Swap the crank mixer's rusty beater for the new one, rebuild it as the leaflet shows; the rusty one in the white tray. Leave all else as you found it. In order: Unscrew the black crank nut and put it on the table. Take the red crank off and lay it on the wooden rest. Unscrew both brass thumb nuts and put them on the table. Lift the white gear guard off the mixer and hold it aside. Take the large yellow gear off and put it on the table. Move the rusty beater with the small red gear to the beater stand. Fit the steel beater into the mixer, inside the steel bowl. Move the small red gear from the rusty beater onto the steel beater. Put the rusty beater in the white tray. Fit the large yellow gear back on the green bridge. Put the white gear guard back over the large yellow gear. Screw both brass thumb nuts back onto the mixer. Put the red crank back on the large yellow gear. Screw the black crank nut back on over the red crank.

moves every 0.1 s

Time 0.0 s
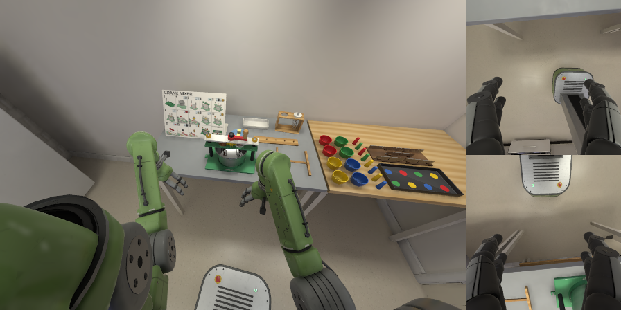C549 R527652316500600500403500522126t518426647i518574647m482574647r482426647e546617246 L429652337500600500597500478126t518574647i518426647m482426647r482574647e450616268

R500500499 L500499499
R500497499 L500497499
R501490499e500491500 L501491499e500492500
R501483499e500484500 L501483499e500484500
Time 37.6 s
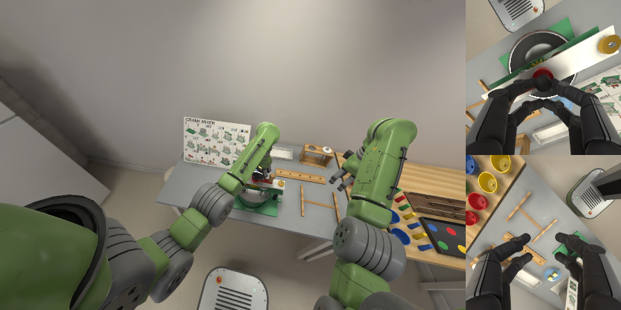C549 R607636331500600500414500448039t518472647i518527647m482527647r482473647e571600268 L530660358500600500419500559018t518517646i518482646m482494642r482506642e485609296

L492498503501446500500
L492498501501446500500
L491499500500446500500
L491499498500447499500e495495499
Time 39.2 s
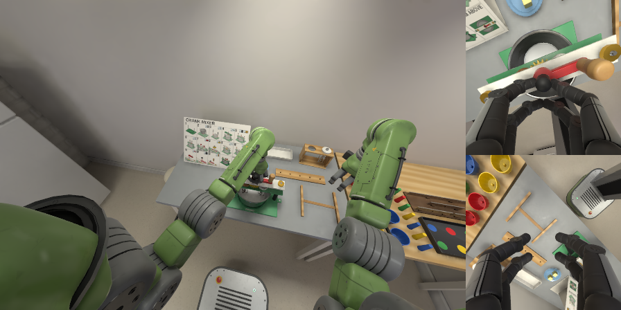C549 R607637331499600500414500448039t518472647i518527647m482527647r482473647e570601268 L525660351500600500585500447018t518517646i518482646m482494642r482506642e479605289

L500499498500489500500e501501501
hold
hold
L498499499500502500500t501488495i499518493m500507497r500493497
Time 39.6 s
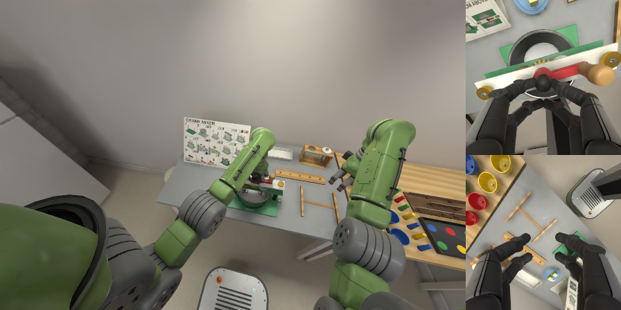C549 R607637331500600500414500448039t518472647i518527647m482527647r482473647e570600268 L525661351500600500587500450018t518517646i518482646m482494642r482506642e479606289

L498499499500503500500t500496498i500506498m500503499r500497499
L498498499500504500500t500501500i500499500m500499500r500501500
L498498499500504500500i500499500m500499500r500501500
L498498499500504500500t500501500i500499500m500498500r500502500
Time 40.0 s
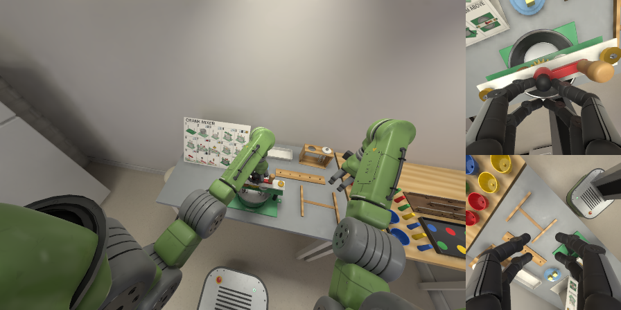C549 R607637331499600500414500448039t518472647i518527647m482527647r482473647e570600268 L525660351500600500584500445022t518519647i518480647m482493642r482507643e479606289

L498498500500508499500t500502500i500498500m500498500r500502500
L496498502500526499500t500505500i500495500m500492501r500508501
L494499504500545500500t500506500i500494500m500488503r500512503
L494499506501554500500t500504500i500496500m500488503r500512503
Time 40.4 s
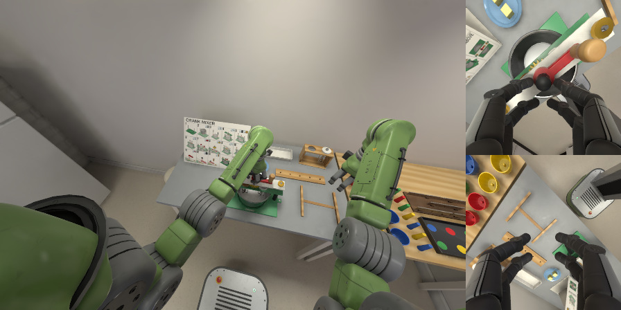C549 R607637331500600500414500448039t518472647i518527647m482527647r482473647e570600268 L524660353500600499548500413033t518524647i518476647m482484644r482516644e479607290

L496499507500556500500t500501500i500499500m500491503r500509503
Re501499501 L498499508500557500500m500494502r500506502e504511510
L499500508500557500500
L501500507500556500500r500502500
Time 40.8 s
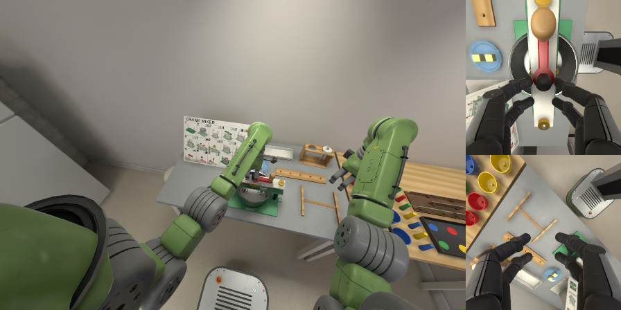C549 R607635331500600500414500448039t518472647i518527647m482527647r482473647e570598268 L523658356500600499465499406033t518525647i518475647m482477646r482523647e480610293

L503498506500556500500
L504499505500556500500m500499500r500501500
L506499504500556499500
L507500500500556499500
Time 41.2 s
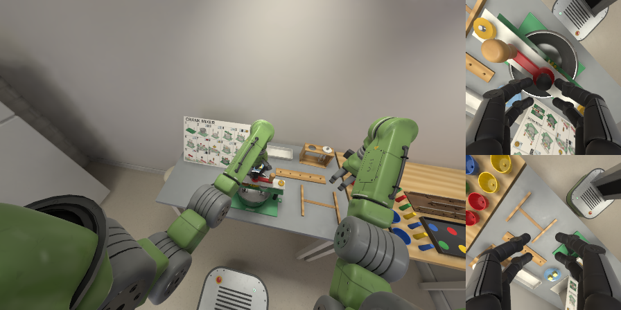C549 R607636331500600500414500448039t518472647i518527647m482527647r482473647e570598268 L526658359500600499406500465033t518525647i518475647m482476647r482524647e483612297

L507500497501556500500
L505499495501556500500
L503499493500556500500
L502499493500557500500
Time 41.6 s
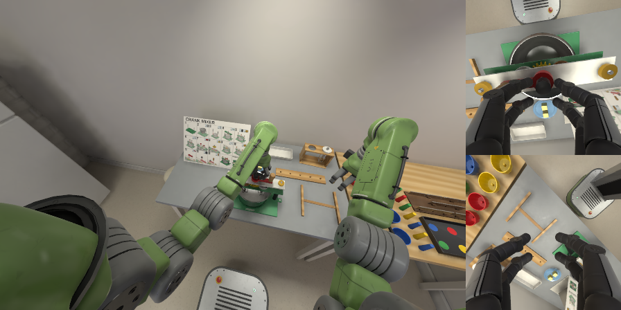C549 R607636331499600500414500448039t518472647i518527647m482527647r482473647e570598268 L528658357500600500412500548033t518525647i518475647m482476647r482524647e484615296

L502499495500556500500
L502500496500556500500
L501500496500556500500
L500499495500556500500e500501500
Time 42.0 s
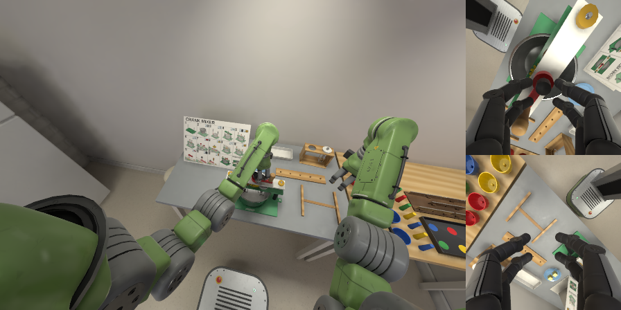C549 R607636331499600500414500448039t518472647i518527647m482527647r482473647e570599268 L530659355500600500479500598033t518525647i518475647m482476647r482524647e485619296

L499499495500556500500e499498498
L498499494500556500500e498498498
Re501501501 L497499494500556500500e498499497
L497499494500556500500
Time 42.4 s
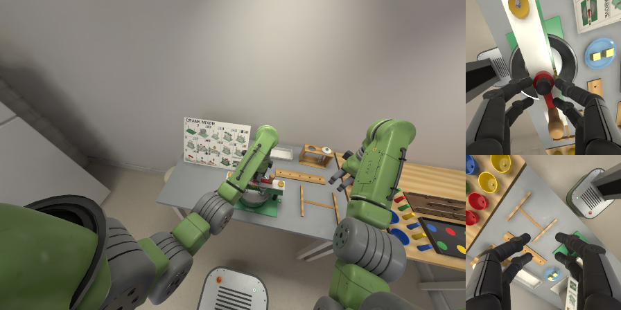C549 R607637331499600500414500448039t518472647i518527647m482527647r482473647e570600268 L529660353500600500560500580033t518525647i518475647m482476647r482524647e485620294

L497500493500556500500
L496501492500556500500
L495501492500552500500
L496500495500533500500
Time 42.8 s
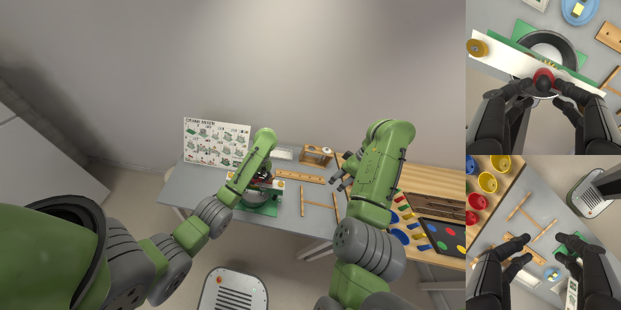C549 R607637331499600500414500448039t518472647i518527647m482527647r482473647e570600268 L528661350500600500599500514033t518525647i518475647m482476647r482524647e484624293

hold
L498499499500502500500
hold
hold
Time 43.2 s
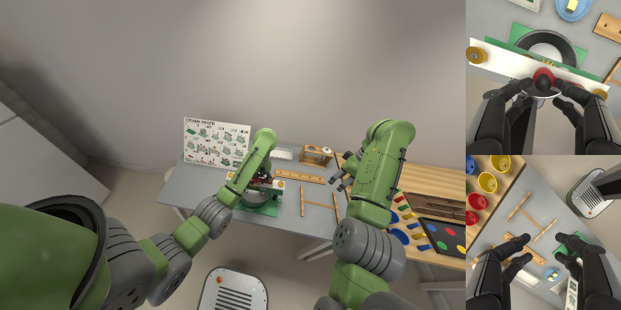C549 R607637331499600500414500448039t518472647i518527647m482527647r482473647e570600268 L528661350500600500600500509033t518525647i518475647m482476647r482524647e483624293

L499500499500498500500t500497500i500503500m500503500r500497500
L499499499500496499500t500491500i500509500m500508500r500491500
L499499499500495499500t500496500i500503500m500503500r500497500
L499499499500496500500t500494498i500508498m500508498r500492498
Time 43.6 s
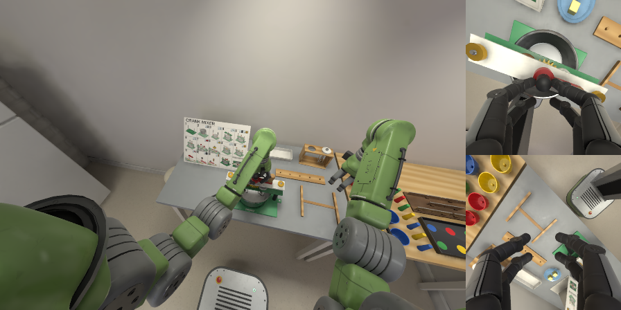C549 R607637331499600500414500448039t518472647i518527647m482527647r482473647e570600268 L528661350500600500599499515023t518519647i518480647m482481647r482519647e483624292

L500499499500496500500t500489495i500516494m500515494r500485494
L500499499500496500500t500483493i500524490m500523490r500477490
L499499499500496500500t500485494m500518492r500482492
L499499499500496500500t500484494i500523490m500511496
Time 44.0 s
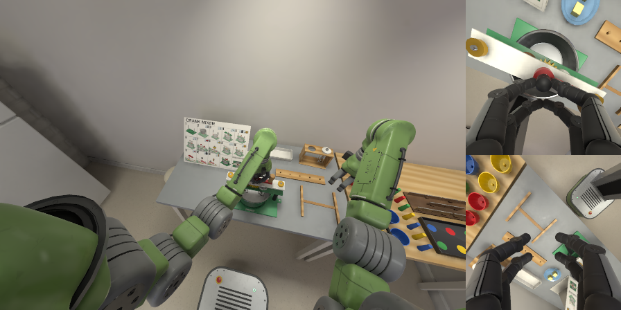C549 R607637331499600500414500448039t518472647i518527647m482527647r482473647e570600267 L528661350500600500598500521019t518517646i518482646m482494641r482506641e483624292

L500499499500496500500r500490496
L500499499500493500500
L502499500500477500500
L505499502500459500500
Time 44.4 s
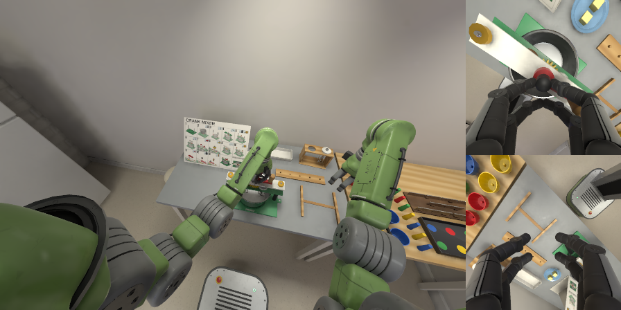C549 R607637331500600500414500448039t518472647i518527647m482527647r482473647e570600268 L530661351500600500589500546018t518517646i518482646m482494642r482506642e484623293

L505499503501451500500
L504499504501449500500
L503499505500449499500
L502498506500449499500
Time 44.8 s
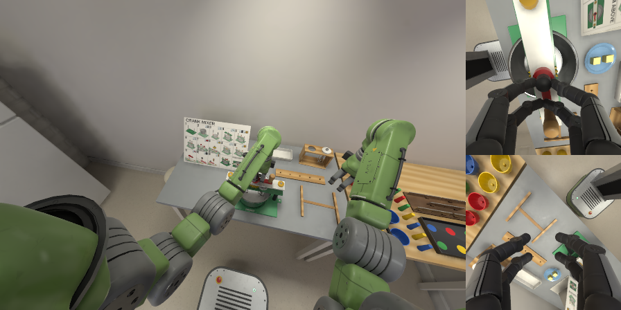C549 R607637331500600500414500448039t518472647i518527647m482527647r482473647e570600267 L532661353500600500532500595018t518517646i518482646m482494642r482506642e485618294

L500499507500449500500
L499499507500449500500
L498499506500450500500
L496499506500449500500
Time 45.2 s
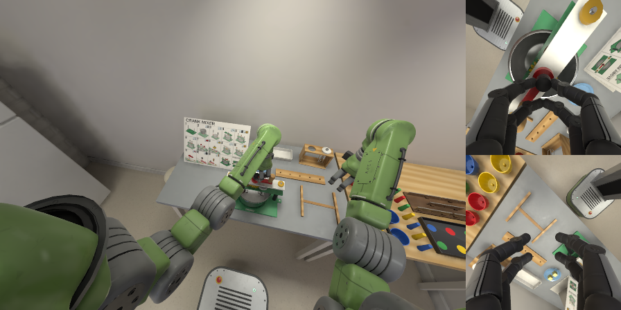C549 R607637331500600500414500448039t518472647i518527647m482527647r482473647e570600268 L531661357500600500456500590018t518517646i518482646m482494642r482506642e486613296

L495499505500449500500
L494499504501449500500
L493498503501449500500
L492499502500449500500
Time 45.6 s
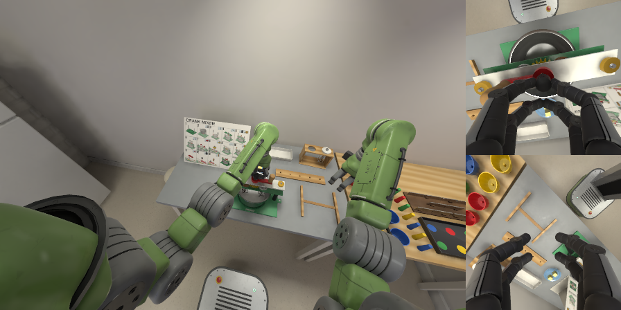C549 R607637331500600500414500448039t518472647i518527647m482527647r482473647e570600268 L529661359499600500406499533018t518517646i518482646m482494642r482506642e485609296

L491499501500449500500
L492499500500453500500
L494499499500471500500
L497499499500490500500
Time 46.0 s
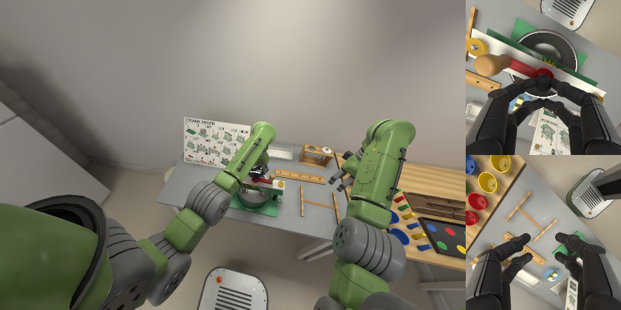C549 R607637331500600500414500448039t518472647i518527647m482527647r482473647e570600268 L527661359499600500402499479018t518517646i518482646m482494642r482506642e483605296

L499498499
L499497499
L499497499
hold
hold
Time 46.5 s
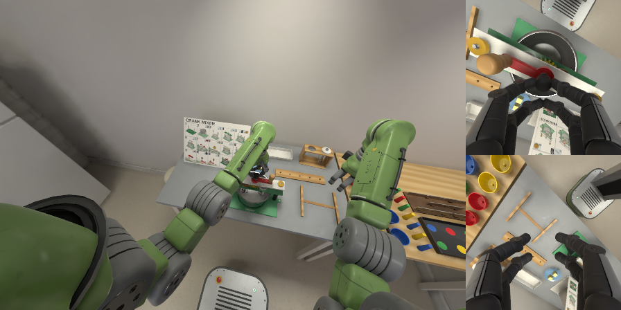C549 R607637331499600500414500448039t518472647i518527647m482527647r482473647e570600268 L526660359499600500402499479018t518517646i518482646m482494642r482506642e483605296

R488499502500498500500t500498500i500503500m500503500r500497500 L499490499t500480491i500529486m500516491r500484491
R476500506500496500500 L498482500t500478490i500531485m500518490r500482490
R463501509500493500500i500502500m500502500r500498500 L494485505500499499500t500477489i500533483m500519489r500481489
R453501512500490500500 L488494512500498499500
